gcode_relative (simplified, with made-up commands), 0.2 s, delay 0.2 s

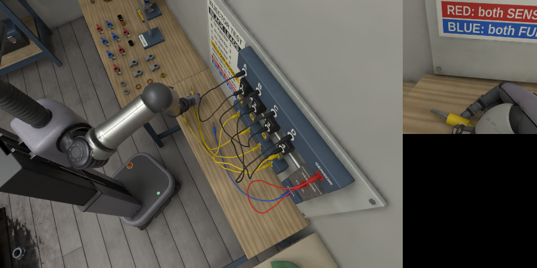R 556 -115 837, 42 56 -71, 78 -63 -3, 3, tips 13 28 104, 13 50 106, 6 38 54, -8 36 48. Base. Camera 174 -617 1819, 24 31 -92, 66 -75 -8

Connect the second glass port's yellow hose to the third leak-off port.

G91 G1 X-0.2 Y-0.8 Z0.0 A0.0 B0.0 C0.0 S0.0
M100 (thumb) -1.0 -6.0 2.0
M100 (index) -1.0 6.6 2.8
